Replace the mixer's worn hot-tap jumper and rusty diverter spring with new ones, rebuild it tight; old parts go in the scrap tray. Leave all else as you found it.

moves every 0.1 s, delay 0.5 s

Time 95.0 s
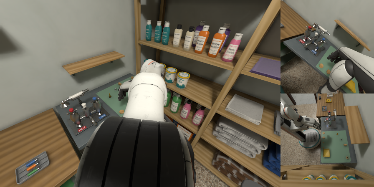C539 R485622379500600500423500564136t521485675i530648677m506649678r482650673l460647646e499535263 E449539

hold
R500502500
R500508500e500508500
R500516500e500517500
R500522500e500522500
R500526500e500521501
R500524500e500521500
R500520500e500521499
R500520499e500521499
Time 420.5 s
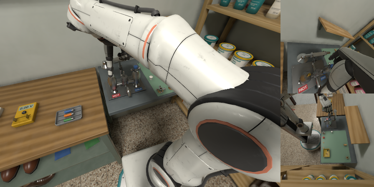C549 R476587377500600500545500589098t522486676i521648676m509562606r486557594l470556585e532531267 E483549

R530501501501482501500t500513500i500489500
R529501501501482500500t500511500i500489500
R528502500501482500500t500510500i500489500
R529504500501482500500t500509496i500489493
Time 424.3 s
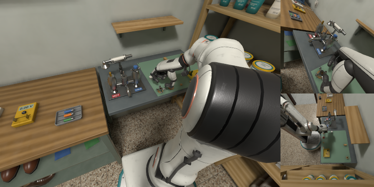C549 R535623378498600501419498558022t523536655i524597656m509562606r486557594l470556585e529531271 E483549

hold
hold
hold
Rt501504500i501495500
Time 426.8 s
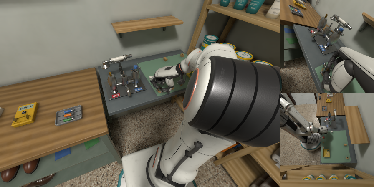C549 R534635378498600501419498558009t525544654i525586656m509562595r487558585l470557576e530531275 E483549

R478453499500512500500t501505498i501495498r500502499
R471456499500516500500t501506498i501493497r499502499
R467463499500517500500t501507497i501492496
R466470499501518500500t501508497
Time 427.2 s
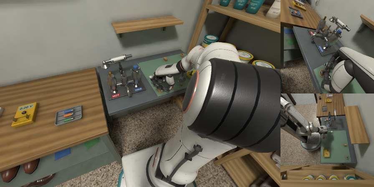C549 R533627378498600501419497559009t524544654i525586656m509563590r486559580l469559573e528531270 E483549

R466476499501519501500t501509497i502491496
R466480499501518501500
R467484499500517500500
R468486499500517501500
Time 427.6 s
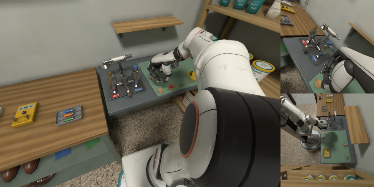C549 R523608378499600501433498574010t524544654i525586657m509564589r486561579l469560572e525532256 E483549

R468487499501517501500
R468489499501517501500
R467491499501518501500
R466492499500518500500
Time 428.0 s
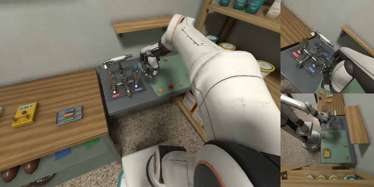C549 R509598378500600502455498589010t524544654i526585657m509564589r485561579l469560572e530534246 E483549

R465493499500518500500
R465495499500519500500
R466497499500519501500
R466499500500518501500
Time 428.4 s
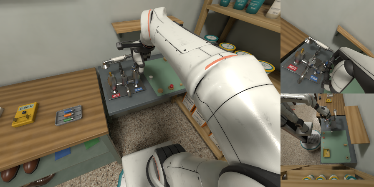C549 R495593378500600502480498598010t524544654i526585657m509564589r485561579l469560572e537534247 E483549

R466502499500518500500
R467505499500518500500
R474510499499514500500
R482514500499510500500
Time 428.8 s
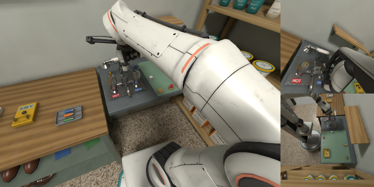C549 R479590377500600503509497600010t524544654i526585657m509564589r485561579l469560572e538532258 E483549

R492514500
R498511500
R501505499
R502501499t501507498i501493497m500500499
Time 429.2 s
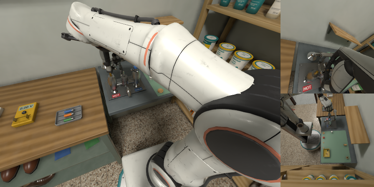C549 R465592377501600503535496593010t524544654i526585657m509564589r485561579l469560572e530531270 E483549

Rt501504499i500495498
Rt501503499i500496498
R501499500m500500501
Rr500500501l501499501
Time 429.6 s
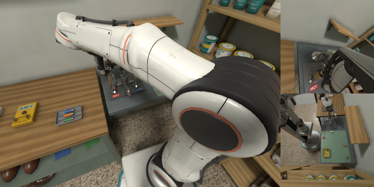C549 R461597377501600503541497591010t524544654i526585657m509564589r485561579l469560572e527531273 E483549

hold
R501499500
R501499500500501500500
hold
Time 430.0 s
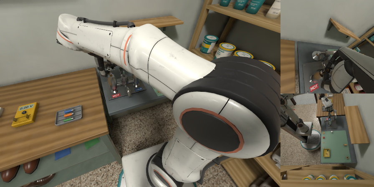C549 R461597377501600503541497591010t525543655i525585657m509564589r485561579l469560572e527531273 E483549

hold
hold
R502500500
R502501500
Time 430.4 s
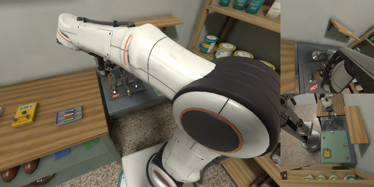C549 R461597377501600502541497591011t525543655i525585657m509564590r486561580l469559573e527531273 E483549

R501502500
R501504500
R501505500
R501505500
R501505500
R501504500
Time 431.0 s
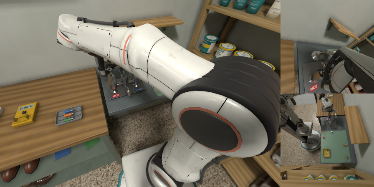C549 R462598377501600502542497591011t525543655i525585657m509564590r486561580l469559573e527531273 E483549

R501504500
R501505500
R501505500
R501505500
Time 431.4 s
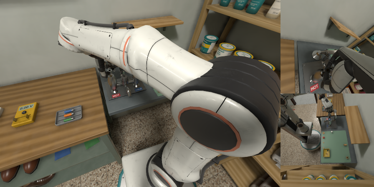C549 R462600377501600502542497591011t525543655i525585656m509564590r486561580l469559573e527531273 E483549

R501505500
R501504500
R501504500
R501504500
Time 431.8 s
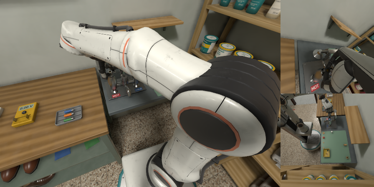C549 R462602377501600503542497591011t525543655i525585656m509564590r486561580l469559573e527531273 E483549

hold
R501499500t500506498
Ri501495498r500500499
hold
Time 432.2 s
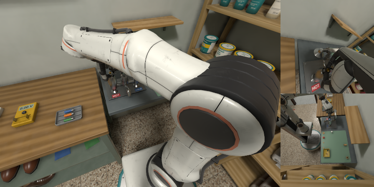C549 R462605377501600503542497591011t525543655i525585656m509564590r486561580l469559573e527531273 E483549

Rl500501499
hold
hold
R501500500t501504499i501496499
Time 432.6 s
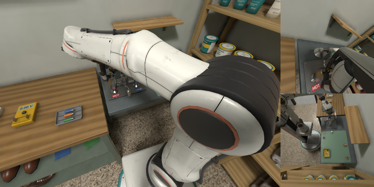C549 R462605377501600503542497591011t524543654i525585656m509564590r486561580l469559573e527531273 E483549

Rt500501500i500499500
Rt500499500i500501500
Rt500499500i500501500
Rt500498500i500502500
Rt500498500i500503500
Rt500494500i499507499m500499502r500499502l500499502
Rt500493501i499507500m500499508r500496505l501497504
Rt500497500m500497511r500498508l501497508
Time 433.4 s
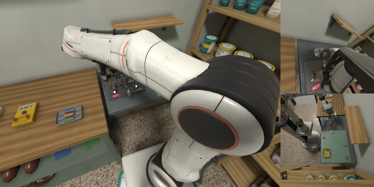C549 R462605377501600503542497591012t524542655i525586657m509564590r486561580l469560572e527531273 E483549

R501498500t500501500m500498510l501499504
R501493500t500503500m500500507r500500503l501500502
R501487499t500502500i500501500m500501504r500500503l501500502
R501475499l500500502
